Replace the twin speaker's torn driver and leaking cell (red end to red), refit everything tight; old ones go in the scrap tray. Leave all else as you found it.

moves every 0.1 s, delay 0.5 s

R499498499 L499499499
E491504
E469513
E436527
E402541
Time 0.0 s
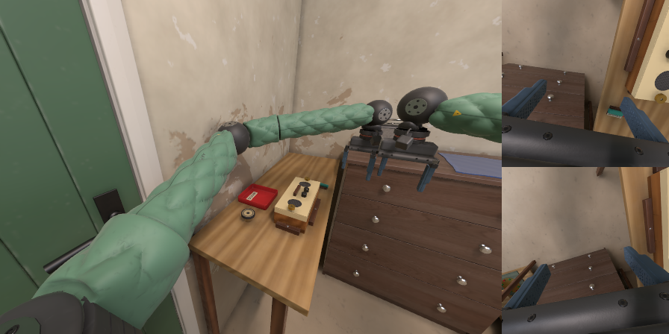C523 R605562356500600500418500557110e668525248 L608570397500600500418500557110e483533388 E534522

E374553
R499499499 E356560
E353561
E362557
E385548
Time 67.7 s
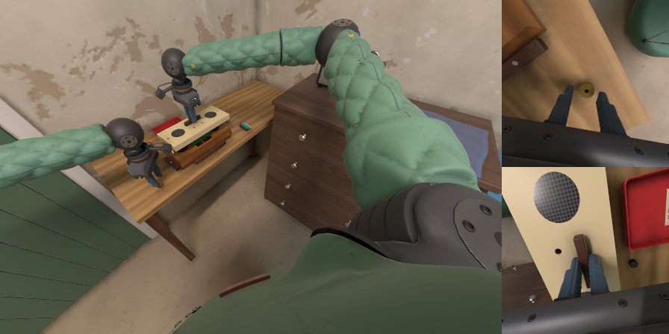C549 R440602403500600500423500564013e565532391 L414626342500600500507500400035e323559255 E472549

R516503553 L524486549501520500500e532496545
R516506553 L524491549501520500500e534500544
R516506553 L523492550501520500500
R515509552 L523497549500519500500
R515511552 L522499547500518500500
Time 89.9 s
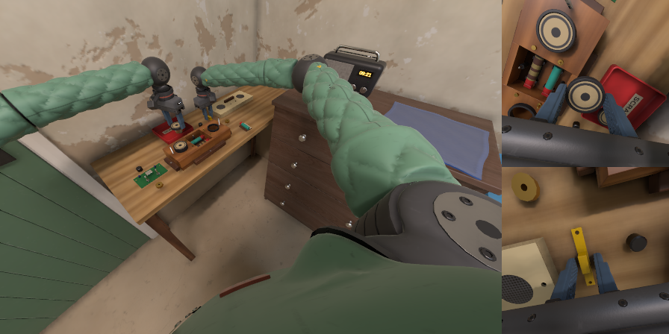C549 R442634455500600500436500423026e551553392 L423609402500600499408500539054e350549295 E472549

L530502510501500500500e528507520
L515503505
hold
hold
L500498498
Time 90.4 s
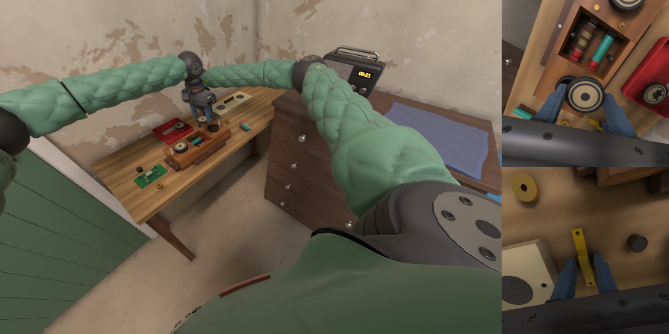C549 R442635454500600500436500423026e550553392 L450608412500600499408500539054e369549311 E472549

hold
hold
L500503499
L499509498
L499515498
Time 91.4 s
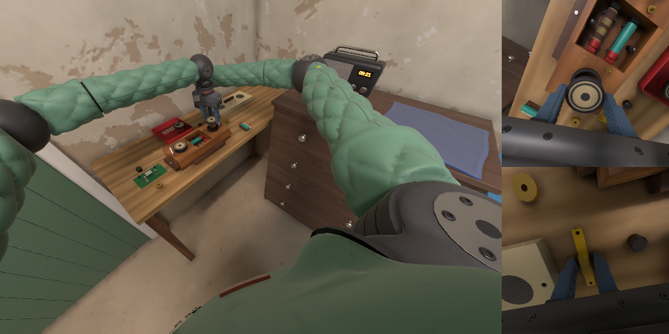C549 R442634454500600500436500423026e550553392 L456612414500600500408500539054e375550315 E472549

L500504499
hold
hold
L499500499500500500512
hold
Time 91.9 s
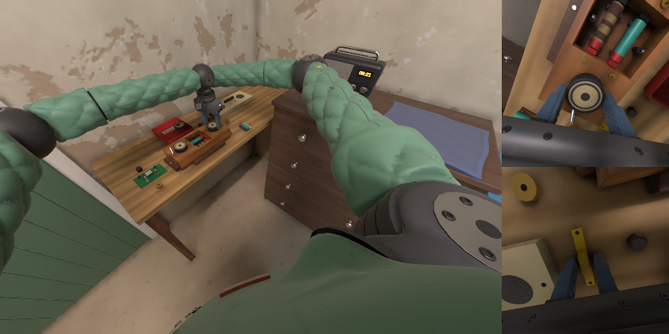C549 R442634454500600500436500423026e550553392 L456619414500600501408500539054e375555315 E472549

hold
hold
L500495498
L500489498e505498503
R500493498 L498485493502503499460e497497498
R500486498 L493484483505508498460e482498489
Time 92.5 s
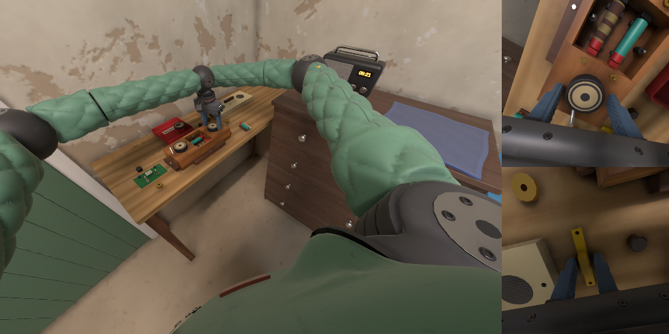C549 R442634455500600500436500423026e550553392 L456620414500600500408500539066e375556315 E472549

R502476492499500501474 L487489472508513496460e467504477
R506469481496500503500 L483498464510516494462e458513469
R510462470493500507500 L485500466509516494500
R515472457489500509500 L490506473507513495500
R518476453487500510500 L495502486504508496500
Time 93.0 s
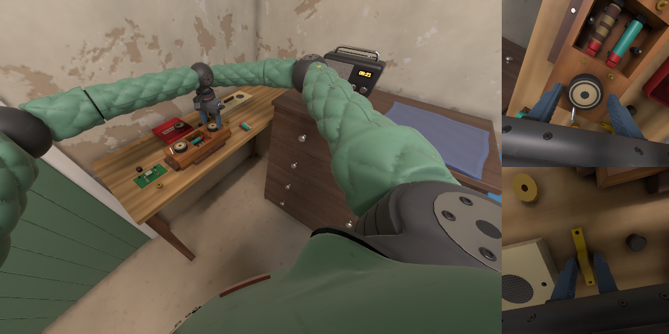C549 R442634454500600500436500423026e550553392 L455617412501600502409500541066e374554314 E472549

R519482448486500511500 L497502493
R518486447486500511500
R519488446485500511500
R518490446486500511500e537513491
R518493446486499511500e535515490
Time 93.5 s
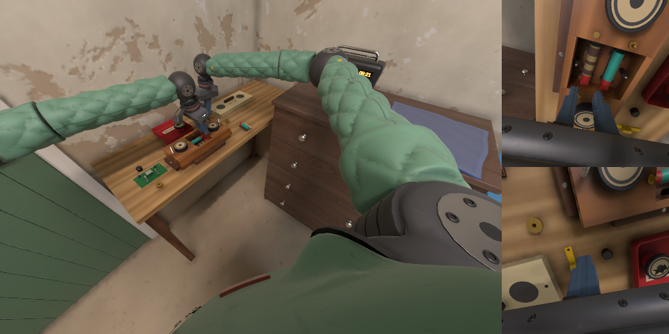C549 R447618441490599489437485424000e564548392 L449616398512598516422499563022e355556300 E472549

R515497455488499509500e528515491
R511503467491500506500
R505503481495500504500
hold
R500500497
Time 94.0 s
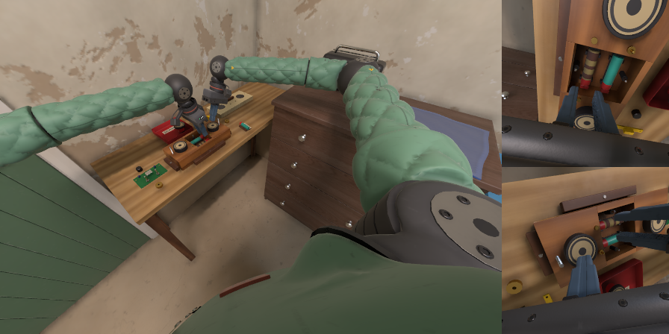C549 R456612414471590466443456431000e588554387 L448617397513598516423500564022e352558298 E472549

hold
hold
L500506498
L500515499
L499522499
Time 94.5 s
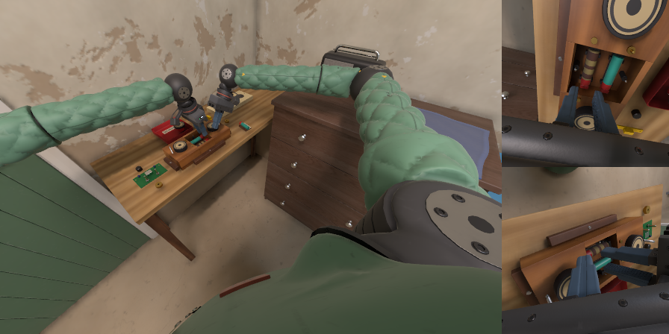C549 R460613402464583457448444436000e599558384 L448616397513598516423500564022e352558298 E472549

R500500499 L499521499
R500507498 L500517498
R500514498 L500513498500500500477
R499517498 L500506499
R499516499
R499513499 L500499499
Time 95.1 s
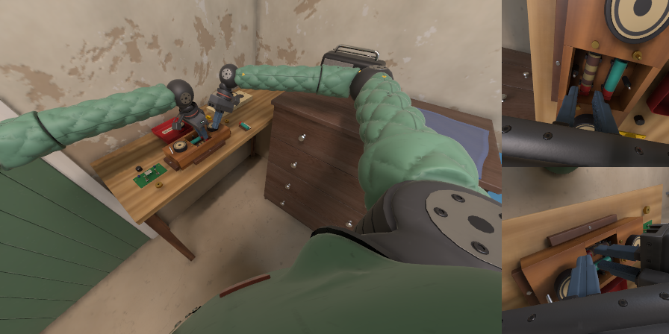C549 R460613403464583457448444436000e599558384 L448622397513598516423500564022e352561298 E472549

R500510498
R500510498
R500510498499500499500
hold
L500498499
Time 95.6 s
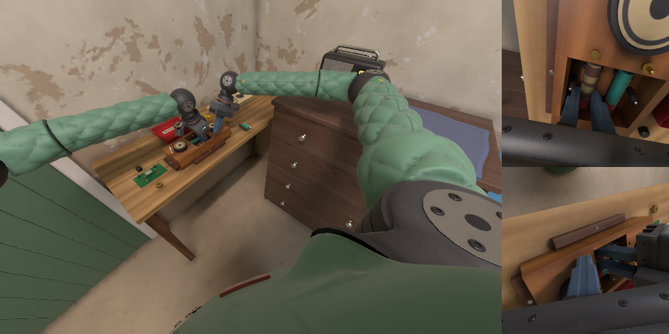C549 R460620402464583457447444436000e599561384 L448628397513598515423500564016e353565298 E472549

R500510498501500499500 L500495499e502498502
L500492499
L500488499
L500486499
L499485499
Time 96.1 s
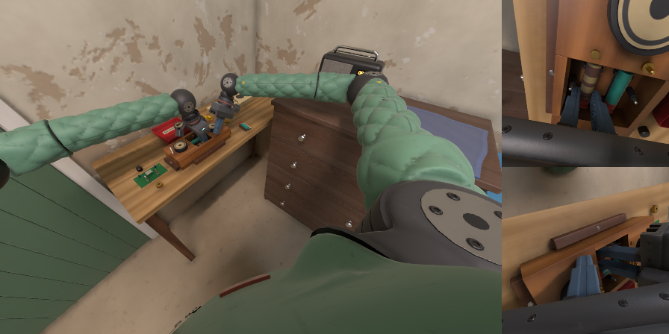C549 R460620403463582456448442437000e598562385 L448628398513598516423500564016e353565299 E472549

L499487499
L499492499
hold
L500499499
hold
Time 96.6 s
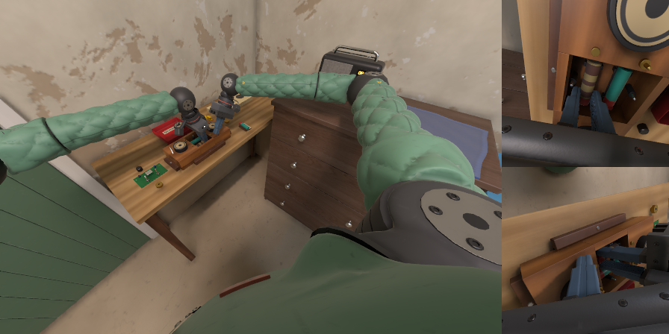C549 R460621403463582456448442437000e599562384 L448626398513598516423500564016e353563299 E472549

hold
hold
R500504498 L499489499
R500497498 L497480500
R500485498 L487474506
R501474500502500499523e497488502 L475474512e497488498
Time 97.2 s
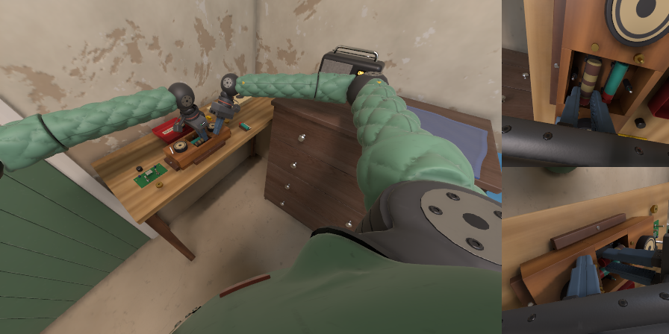C549 R460621403463582456448442437000e598562385 L448623398513598516423500564016e352562299 E472549

R508473508506502498500 L462482518501499500500e496491497
R517482518511504496500 L453491523
R527497530516506493500 L448499526500499500500
R532508539519507491500e511487496 L447503528
R534514542520507491500 L450507527500499501500
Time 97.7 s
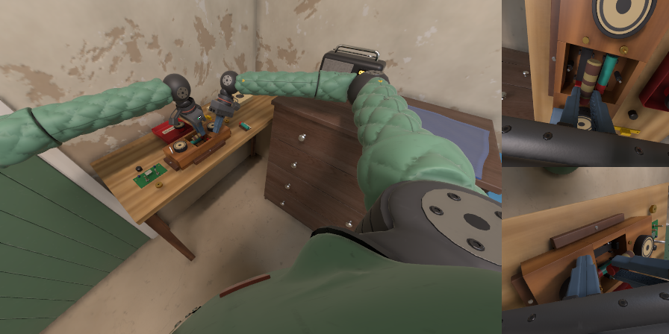C549 R460617403464582456447443437000e599561383 L444616399513598515423501564016e352559297 E472549

R536516543521507490500 L448508527501498501500e506508506
R534517539519507490500 L452508525e507507506
R532516537518507491500 L453509523e509508508
R525513528515506493500 L464509517
R517509519510504495500 L475505512500499500500
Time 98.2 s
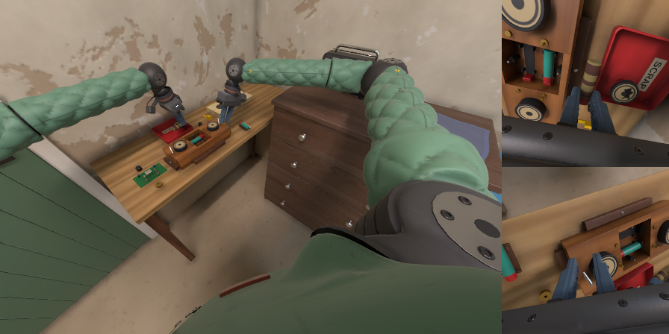C549 R472614417470594481437466431023e605552382 L420613413513598515422501563016e348556295 E472549

R508504508505502497500 L488501505
L496499501
hold
hold
hold
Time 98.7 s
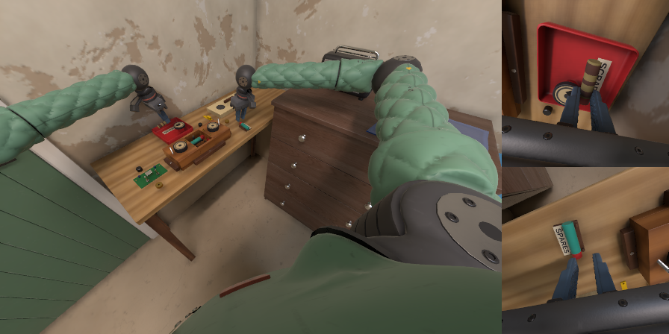C549 R488623435484598513426497433023e612550379 L397619425513598516421500562016e349559295 E472549

hold
hold
L500499498
R500498499
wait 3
R500507499 L500506499500501500500
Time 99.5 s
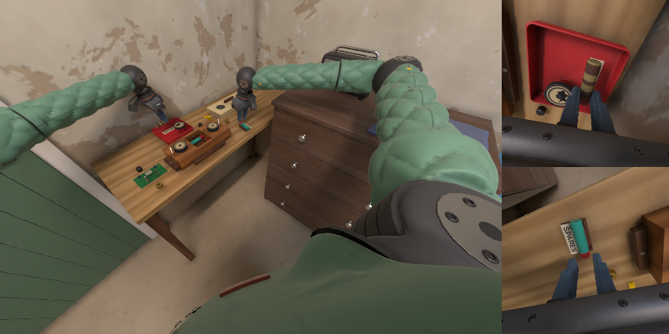C549 R489624437486598515425500434023e612550378 L395619426513598516421500561016e350560295 E472549

R500515499 L499514500
R500519499 L498523500500502500500
R500515500501500500477 L498526500e510517507
R500508499 L499522499e509513506
R500501498 L500514499501501500510
L500505498501501500507
L500502498
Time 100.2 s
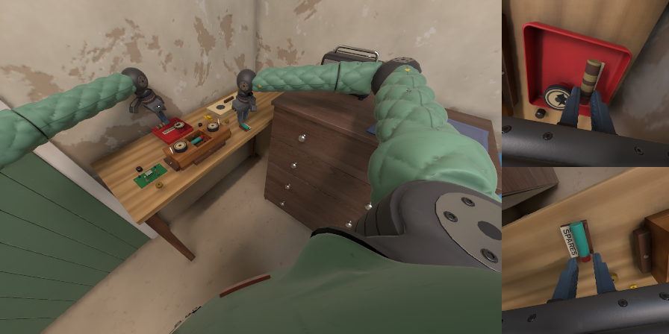C549 R489627437486598515425500434023e612551379 L395622426513598516421500562016e350562296 E472549

hold
hold
hold
hold
hold
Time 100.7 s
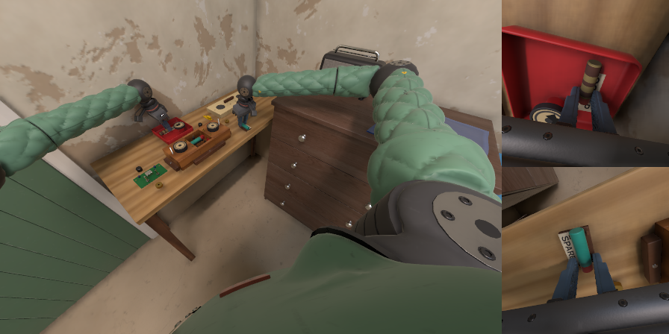C549 R489632437486598516425500434023e612553379 L395632426513598516423500563026e351566296 E472549

R499497499 L500496498
R499492498 L500485498
R498486497500502500500 L499473497500499500513
R494477493500506500500 L500468486499492501500
R489471488500511500500 L500471472498483502500
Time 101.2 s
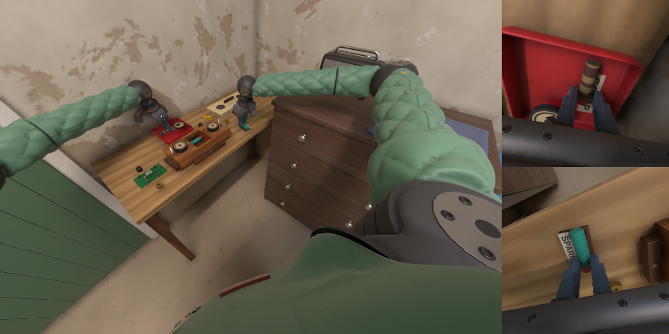C549 R489632437486598516425500434017e612553379 L395633426513598516423500563023e351566296 E472549

R481468480500518499500 L499479460497476502500e483488483
R475471475500523499500 L500488454496472501500e482491480
R470476473500527500500 L500494451496470501500e482493479
R470482471500529500500 L501499450496469501500e483496479
R470485470500530500500 L502500450496469500500
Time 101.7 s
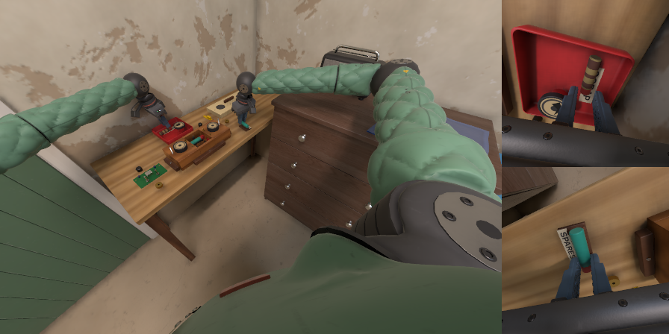C549 R488627436486598516423500437017e611551378 L395625424512598516420500560027e349563294 E472549

R470488469500529500500e462493513 L502499450495469499500
R470490469500530500500 L501501448495469499500
R470492469500530500500 L502503449495469499500
R469496468499531500500 L502504449496469498500
R469499468499530500500 L502504449496469498500e488506478
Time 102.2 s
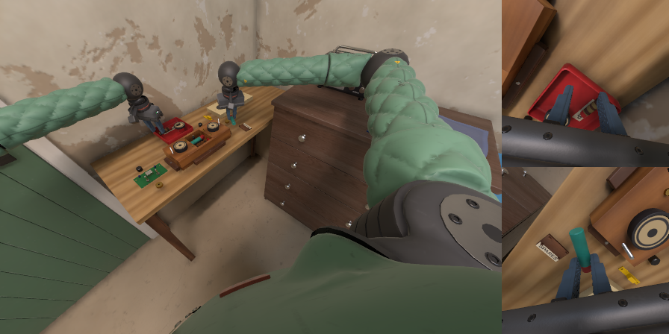C549 R476614425495598520403500474017e601546383 L395619402501599514401499514036e337555281 E472549

R471504470500529500500 L502504451496470498500e488505477
R474507472501526500500 L503504454496472497500e488507476
R481510480500519500500 L503504465497479497500e491508481
R489510488500511500500 L502502476498485498500
R496507495500505501500 L502500488
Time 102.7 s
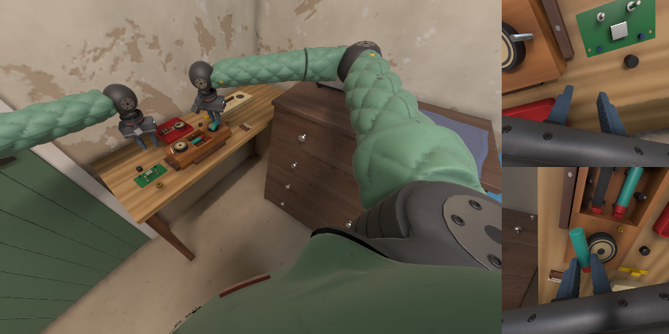C549 R460610409506598520404500528017e583543389 L396620376497600506409500459036e328556267 E472549

L502500495
L502498499500500500500
R501498499500500500500 L501498499
hold
R500499499
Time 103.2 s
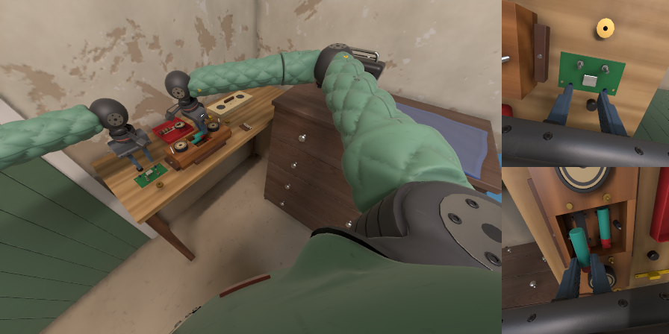C549 R449615398513598516422500563017e567546392 L398622356500600501434500425036e322558255 E472549

R500504500
R501510500501500499500
R501516499
R500519499
R500517499
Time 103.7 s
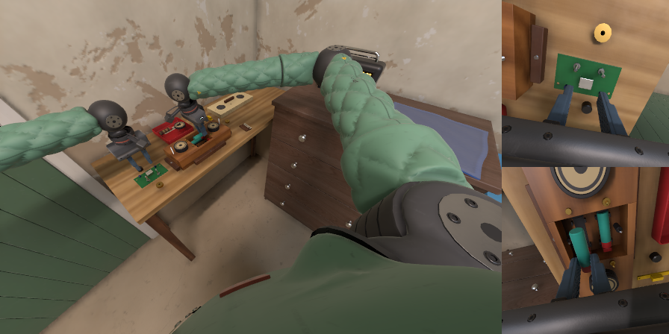C549 R448616397513598516423500564017e567547392 L398623355500600500436500423036e322558254 E472549

R501513499
R501509499
R501508499500500500510
R501506499500500500507
hold
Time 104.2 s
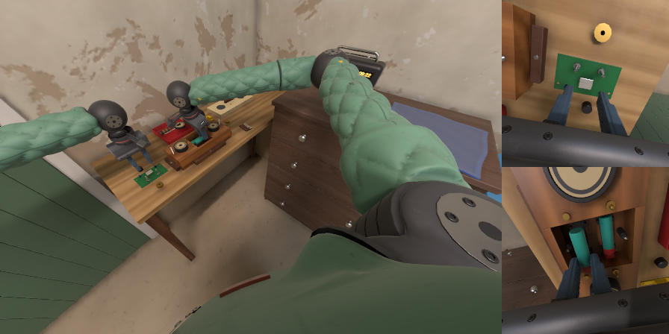C549 R448622397514598517423500564017e566550392 L398623355500600500436500423036e322558254 E472549

hold
R501497499
R501493499
R500488499
R500485499
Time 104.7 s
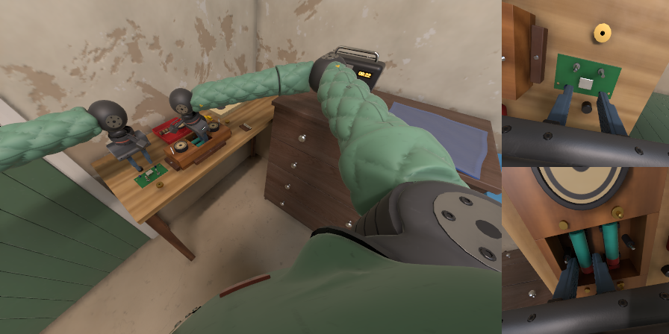C549 R448628398514598517423500564027e565553393 L398623355500600500436500423036e322558254 E472549

R500486499
R501491499
hold
R501498499
R500498500500500500477
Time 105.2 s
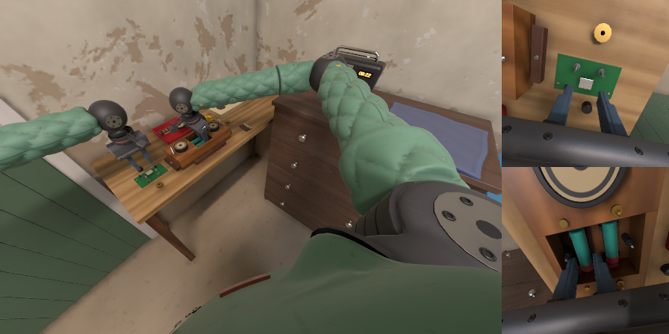C549 R448626397514598517423500564024e566552392 L398623355500600500436500423036e322558254 E472549

hold
hold
hold
R500499498
R498501495
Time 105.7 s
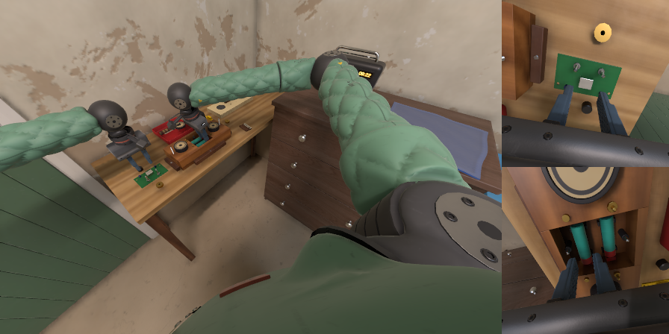C549 R448623397514598517423500564024e566550392 L398623355500600500436500423036e322558254 E472549

R495503492499500501500
R496506493
R499507497e493503502
R501508499e494504500 Le502505504
R501509500
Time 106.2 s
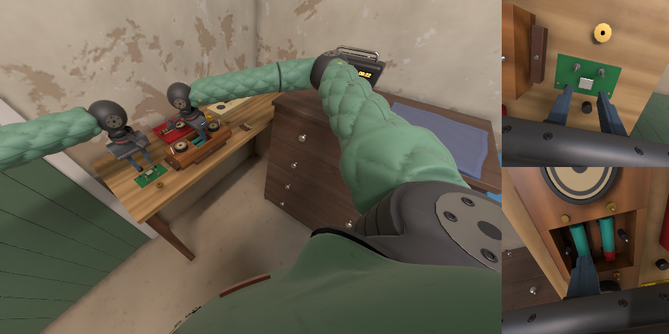C549 R448623397514598517423500564000e566550392 L398623355500600500436500423036e322558254 E472549

R501511500
R501512499
R501512499
hold
hold
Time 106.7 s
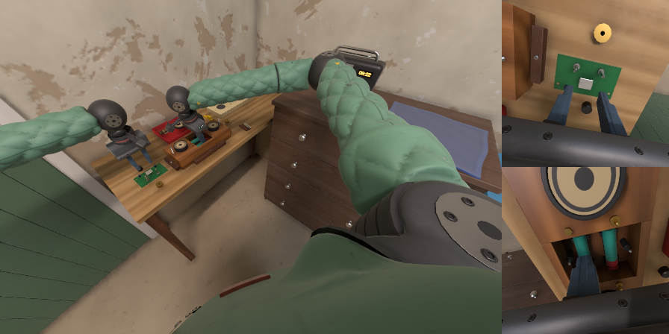C549 R446625396513598516423500564000e564551393 L398622355500600500436500423036e322558255 E472549

hold
R501495499
R501479501500499500526
R499466511499492501500
R499464521498483502500
R499475532497475502500
